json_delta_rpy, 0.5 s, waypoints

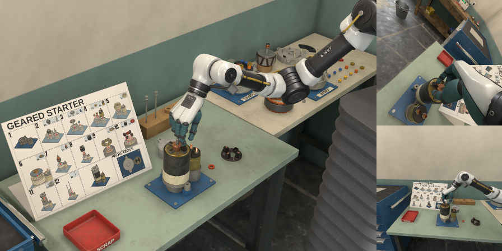R 518 -331 200, 0 0 -100, 92 39 0, 10, tips 15 29 125, 15 65 126, 7 44 73, -10 40 66, -22 39 60. Base. Camera 1197 760 1107, -44 -71 -56, -86 50 5

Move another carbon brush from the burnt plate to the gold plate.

{"arm": {"position": {"x": -100.7, "y": -28.1, "z": 0.6}, "rotation": {"roll": 0.1, "pitch": -0.1, "yaw": 31.4}, "thumb": {"thumb_x": 0.0, "thumb_y": -0.2, "thumb_z": 0.0}, "index": {"index_x": -0.2, "index_y": 0.0, "index_z": 0.0}, "middle": {"middle_x": -0.1, "middle_y": 0.1, "middle_z": 0.2}, "ring": {"ring_x": -0.2, "ring_y": 0.1, "ring_z": -0.1}, "little": {"little_x": 0.2, "little_y": 0.0, "little_z": 0.1}}, "base": {"forward": -0.1, "left": 0.0, "turn_left": 0.0}}
